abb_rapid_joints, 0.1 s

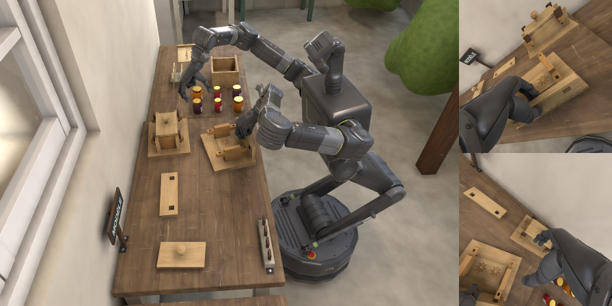R joints 132 34 -94 78 -79 92 -129, 553 -163 252, -28 11 -95, 96 -6 -28, 82, tips 15 -2 124, 24 95 125, 6 95 125, -10 40 66, -22 39 59. L joints 120 1 -95 116 74 -94 118, 375 -80 68, -1 0 -100, -100 -5 1, 9, tips 15 -34 125, 24 -57 125, 6 -57 125, -10 -43 56, -22 -42 51. Torso joints 181. Base. Camera 693 1004 1035, -16 -71 -69, -97 23 -1
T_ROB_R: MoveAbsJ [131.8,33.7,-94.3,77.9,-79.0,91.9,-129.3], vmax, fine, tool0;
T_ROB_R: g_MoveTo 81.8;
T_ROB_R: Set_thumb [14.9,-1.9,124.4];
T_ROB_R: Set_index [24.0,95.1,125.5];
T_ROB_R: Set_middle [6.3,94.8,125.2];
T_ROB_R: Set_ring [-10.2,40.3,65.8];
T_ROB_R: Set_little [-21.9,39.5,59.3];
T_ROB_L: MoveAbsJ [119.8,1.2,-94.9,116.4,73.9,-94.5,117.9], vmax, fine, tool0;
T_ROB_L: g_MoveTo 8.6;
T_ROB_L: Set_thumb [15.1,-33.6,124.6];
T_ROB_L: Set_index [23.7,-57.2,125.1];
T_ROB_L: Set_middle [6.0,-57.0,124.8];
T_ROB_L: Set_ring [-9.9,-42.8,56.1];
T_ROB_L: Set_little [-21.9,-41.8,50.9];
Set_torso [180.8];
Set_base [0.0,0.0,0.0];

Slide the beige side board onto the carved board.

T_ROB_R: g_MoveTo 82.0;
T_ROB_R: Set_thumb [14.8,-1.8,124.5];
T_ROB_R: Set_index [24.0,95.3,125.5];
T_ROB_R: Set_middle [6.2,95.0,125.2];
T_ROB_R: Set_little [-21.7,39.5,59.4];
T_ROB_L: MoveAbsJ [119.0,2.2,-95.8,114.3,72.6,-93.3,115.4], vmax, fine, tool0;
T_ROB_L: g_MoveTo 0.0;
T_ROB_L: Set_thumb [15.7,-53.7,117.5];
T_ROB_L: Set_index [21.9,-47.6,121.3];
T_ROB_L: Set_middle [5.4,-46.2,119.0];
T_ROB_L: Set_ring [-10.2,-42.2,55.8];
T_ROB_L: Set_little [-21.5,-41.8,50.8];
Set_base [0.0,0.2,0.0];
